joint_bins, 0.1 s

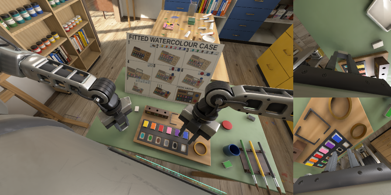R joints 78 34 -104 118 -87 74 -71, 260 -81 77, -35 8 -93, -44 -89 9, 32. L joints 74 63 -113 139 -115 63 -40, 224 175 52, -10 -18 -98, 87 -49 0, 29. Torso joints 468. Base. Head 20 56. Camera 107 24 509, 53 19 -83, 34 -94 0

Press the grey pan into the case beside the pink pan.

129 148 122 144 108 126 144 73 123 107 137 125 123 135 164 1 128 128 128 128 128 128
